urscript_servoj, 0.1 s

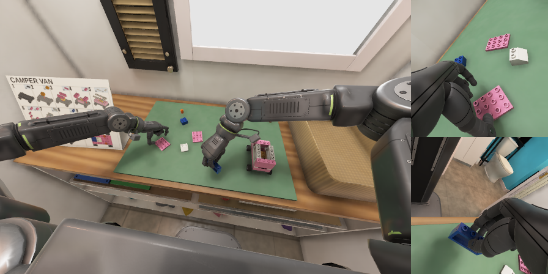R joints 101 23 -112 106 133 -55 -75, 360 18 106, 1 0 -100, -73 68 -1, 11, tips 12 27 104, 20 50 106, 5 51 105, -8 33 49, -18 33 44. L joints 87 75 -108 112 88 -33 3, 471 269 47, -7 -12 -99, -83 55 0, 34, tips 13 -7 93, 13 -71 94, 5 -37 62, -8 -34 56, -18 -33 50. Torso joints 674. Base. Head 8 51. Camera 129 13 538, 62 9 -78, 15 -99 0
servoj([1.7596, 0.4044, -1.9500, 1.8497, 2.3141, -0.9595, -1.3082]) # right
rq_move(222) # right
set_thumb([0.012, 0.027, 0.104]) # right
set_index([0.020, 0.050, 0.106]) # right
set_middle([0.005, 0.051, 0.105]) # right
set_ring([-0.008, 0.033, 0.049]) # right
set_little([-0.018, 0.033, 0.044]) # right
servoj([1.5265, 1.3131, -1.8894, 1.9530, 1.5296, -0.5822, 0.0559]) # left
rq_move(146) # left
set_thumb([0.013, -0.007, 0.093]) # left
set_index([0.013, -0.071, 0.094]) # left
set_middle([0.005, -0.037, 0.062]) # left
set_ring([-0.008, -0.034, 0.056]) # left
set_little([-0.018, -0.033, 0.050]) # left
set_torso([0.674])
set_base([0.000, 0.000, 0.0000])
set_head([0.1481, 0.8950])

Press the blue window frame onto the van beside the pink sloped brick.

servoj([1.8632, 0.5536, -2.0263, 1.9686, 2.2723, -0.7753, -1.0323]) # right
rq_move(255) # right
set_thumb([0.015, 0.046, 0.098]) # right
set_index([0.018, 0.038, 0.102]) # right
set_middle([0.005, 0.043, 0.101]) # right
set_ring([-0.009, 0.034, 0.048]) # right
set_little([-0.018, 0.034, 0.043]) # right
servoj([1.5254, 1.3125, -1.8902, 1.9521, 1.5283, -0.5807, 0.0559]) # left
set_thumb([0.013, -0.007, 0.092]) # left
set_ring([-0.008, -0.034, 0.055]) # left
set_little([-0.018, -0.033, 0.049]) # left
set_base([0.000, 0.000, -0.0001])
set_head([0.1463, 0.8947])
